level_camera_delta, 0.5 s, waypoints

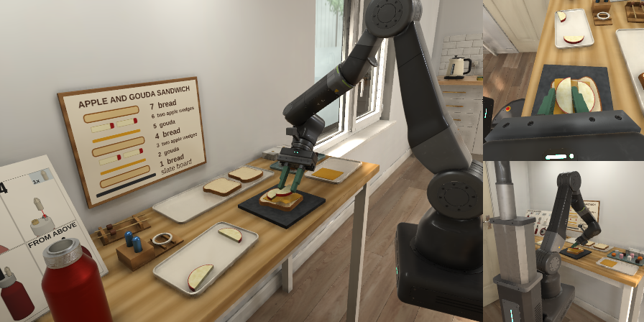R 114 379 804, -42 69 -58, -81 0 59, 31. Base. Camera 1294, -2 34 94, 100 7 0

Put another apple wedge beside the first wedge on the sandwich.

R501520501500500500495 B500500500
